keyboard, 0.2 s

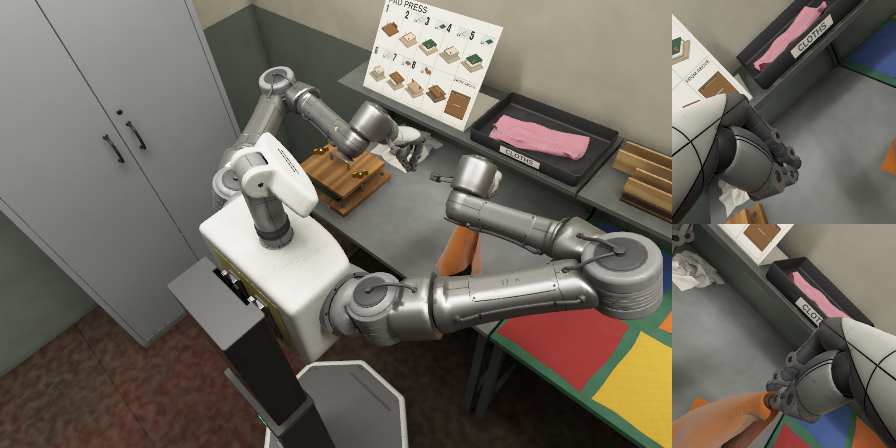R 235 902 786, 1 100 0, 53 -1 85, 0, tips 17 41 135, 26 52 135, 5 51 134, -11 46 60. L 85 903 947, -1 100 0, -83 -1 -56, 0, tips 17 -43 133, 26 -53 135, 6 -53 134, -11 -44 65. Base. Camera 2050, -10 76 64, 99 14 0

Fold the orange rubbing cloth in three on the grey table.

-
